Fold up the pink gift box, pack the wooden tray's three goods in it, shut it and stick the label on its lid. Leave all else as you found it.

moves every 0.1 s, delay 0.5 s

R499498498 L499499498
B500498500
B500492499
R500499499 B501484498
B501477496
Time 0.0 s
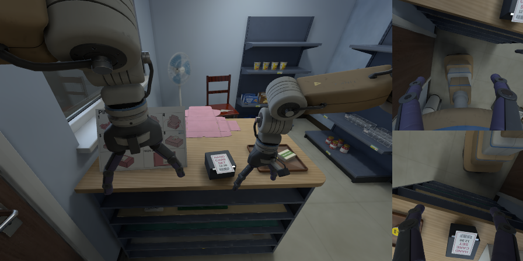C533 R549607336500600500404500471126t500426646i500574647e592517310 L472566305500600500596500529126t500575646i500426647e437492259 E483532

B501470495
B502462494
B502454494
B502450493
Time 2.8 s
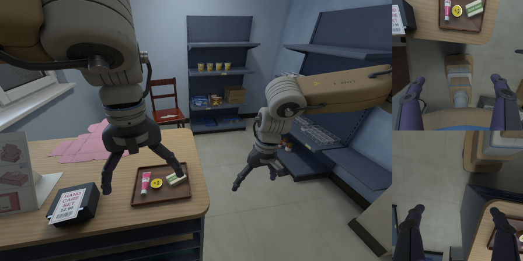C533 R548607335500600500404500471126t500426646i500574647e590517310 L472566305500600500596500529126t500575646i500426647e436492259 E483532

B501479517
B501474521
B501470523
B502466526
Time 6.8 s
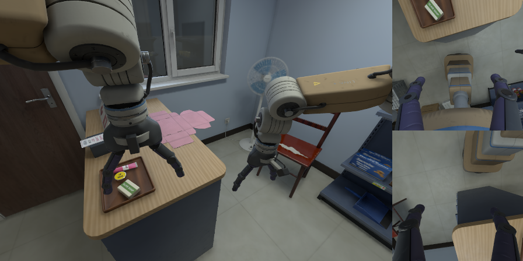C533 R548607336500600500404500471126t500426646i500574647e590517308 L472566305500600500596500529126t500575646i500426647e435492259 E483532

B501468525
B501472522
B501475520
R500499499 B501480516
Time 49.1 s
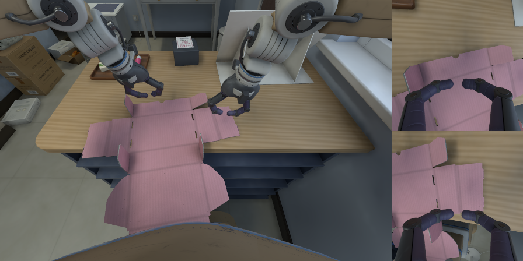C555 R521591327479597509598521502013t500485630i500515630e583514299 L462590350521594526598480494015t500516629i500485631e404518299 E500554

hold
hold
hold
hold
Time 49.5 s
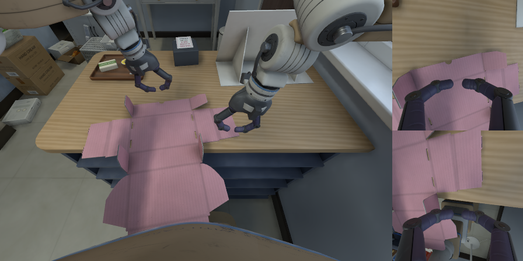C555 R524590313479598501598521500013t500485630i500515630e588510296 L467590356521597513598479497015t500516629i500485631e421516302 E500554

L500499499
hold
hold
R486499498500497500500t500498500i500502501 L482499491500497500500t500503501i500497500
R472498498500494500500t500493500i500507500 L464498484500494500500t500507501i500493500
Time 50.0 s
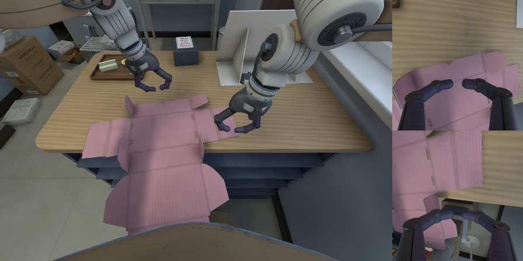C555 R524590313479598501598521500013t500485630i500515630e589510296 L467590357521597514598479497015t500516629i500485631e421516302 E500554

R464498497500493500500t500493500 L454498482500493500500e455496488
R464498497500493500500 L455498482500493500500t500504500e459494485
R466498497500493500500i500503500 L457498482499493500500e463497484
R470498498500494500500 L461498483499493500500
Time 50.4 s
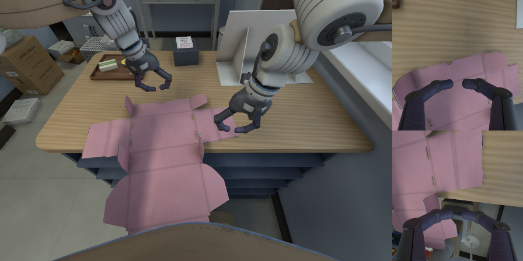C555 R523590313479598500598521500013t500485630i500515630e588510296 L466590357521597514598479497015t500516630i500485631e421516302 E500554

R482499498501496500500 L476499489
L492498495
R502499499500500501500
hold
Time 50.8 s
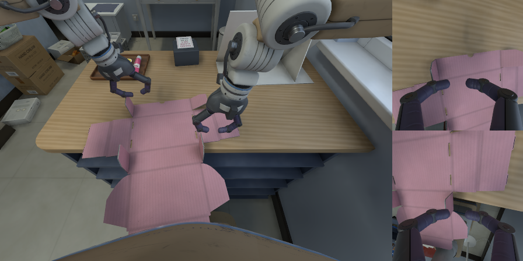C555 R509590312480598498597521511027t500478630i500521630e576510299 L448590350519597517598479507028t500522630i500478631e403514297 E500554

hold
hold
R500512498 L501512499
R500524498 L503524499
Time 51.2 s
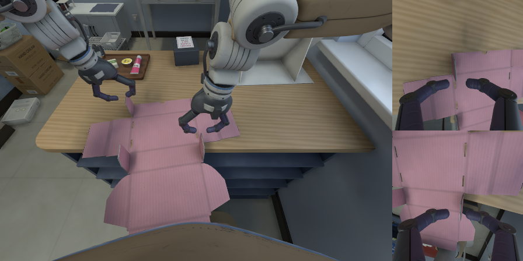C555 R502590312480598497597520516028t500477630i500522630e568509299 L439589346519597517597479512028t500523630i500478631e393514292 E500554

R500523499 L503523499
R501514499 L501514499
R501506498 L501505498
hold
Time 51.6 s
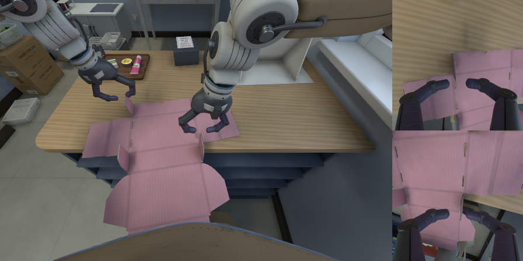C555 R502590312480598497597521515028t500477630i500522630e568510299 L439590346519597517597479512028t500523630i500478631e393514292 E500554

hold
R501498499
hold
hold
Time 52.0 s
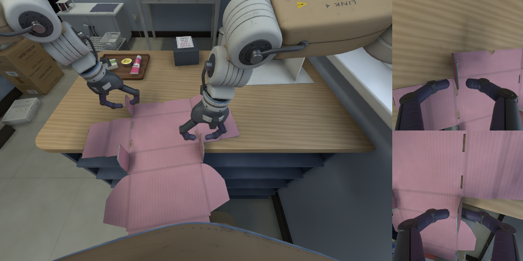C555 R502599312480598497597521515028t500477630i500522630e567515301 L439599346519597516597479512028t500523630i500478631e393519294 E500554

R502498499 L501498499
hold
L502498500
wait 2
R501499499
Rt500507500i500495500 Lt500494500i500505500
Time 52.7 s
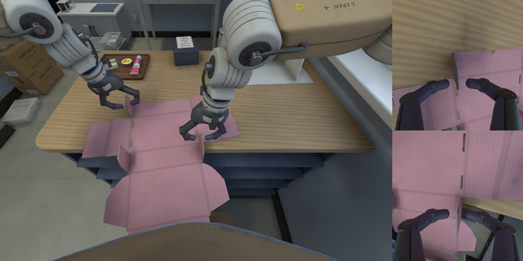C555 R502599312480598497597521515028t500477630i500522630e567515301 L439599346519597517597479512028t500523630i500478631e393520294 E500554

hold
Li500505500
Rt500503500i500495500 Lt500497500i500505500
Ri500495500 Lt500498500i500505500
Rt500502500i500495500 Lt500498500i500505500
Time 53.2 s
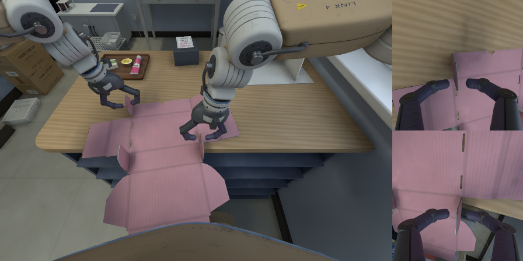C555 R502599312480598497597521515028t500478630i500522630e567515301 L440599347519597517597479512028t500522630i500478631e393519294 E500554

Rt500503500i500495500 Lt500497500i500505500
Rt500504500i500495500 Lt500496500i500505500
Rt500504500i500495500 Lt500496500i500505500
Rt500504500i500495500 Lt500496500i500505500
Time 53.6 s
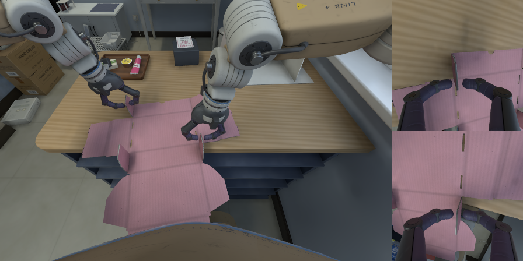C555 R502599312480598497597521515015t500485630i500516630e567515301 L440599347519597517597479512016t500516630i500484631e393519294 E500554

Rt500504500i500495500 Lt500496500i500505500
Rt500504500i500495500 Lt500496500i500504500
Rt500502498i500496497 Lt500498498i500504497
Rt500507494i500488491 Lt500494494i500512491
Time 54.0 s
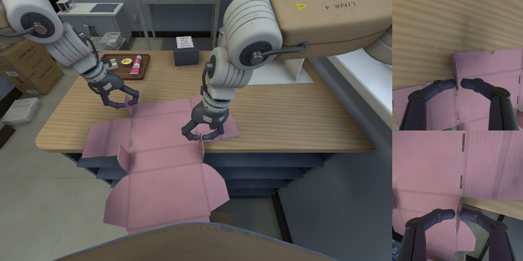C555 R502599312480598497597521515006t500488630i500510630e567515301 L440599347519597517597479512007t500513630i500490631e393519294 E500554

Rt500511490i500481485 Lt500489491i500519485
Rt500512491i500480485 L501498498t500488490i500521484
R501498499t500513491i500479485 Lt500487492i500521485
Lt500488492
hold
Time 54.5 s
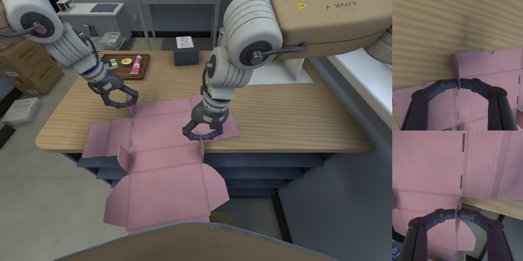C555 R502599312480598497597521515000t500491631i500508631e567515301 L440599347519597517597479512001t500510631i500492632e393519294 E500554

hold
hold
hold
hold
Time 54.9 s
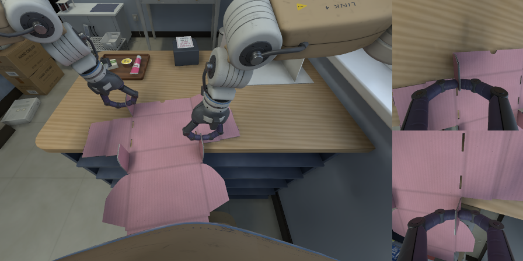C555 R502599312480598497597520515000t500492629i500507630e567515301 L439599347518597517597480512000t500509629i500493630e393519294 E500554

hold
R503499500 L506499500
R509499501500501501500 L513499503500501500500
R516499502500503501500 L522499507500503500500
R523499503500504501500 L531499511500505499500
R527499503500505501500 L536499513500505499500
R529498504501505501500 L539498514500505499500
R530498504501505500500 L540498515501506499500
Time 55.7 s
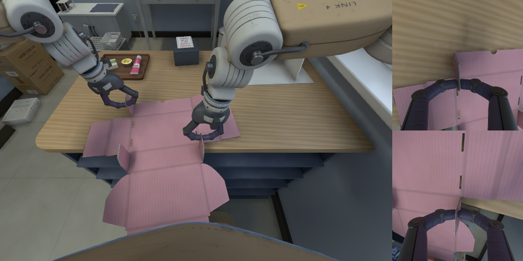C555 R503599312480598497597520515000t500492629i500507630e568515301 L440599347518597517597480512000t500509629i500493630e394519294 E500554

R529499504500505500500 L539498515501506499500
R526499504500505500500 L536498513500505499500
R522498503500504501500 L531498510500504499500
R515498502500503501500 L521499505501503499500
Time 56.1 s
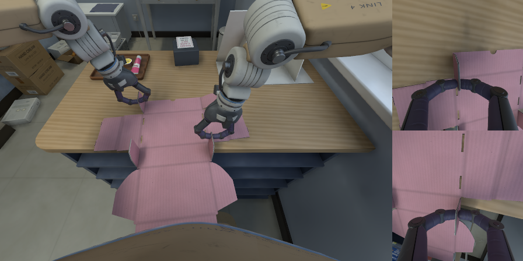C555 R512599313480598498597521509000t500492629i500507630e576516301 L451599352519597515598480507000t500509629i500493630e405519299 E500554

L510502501
L503503499
hold
hold
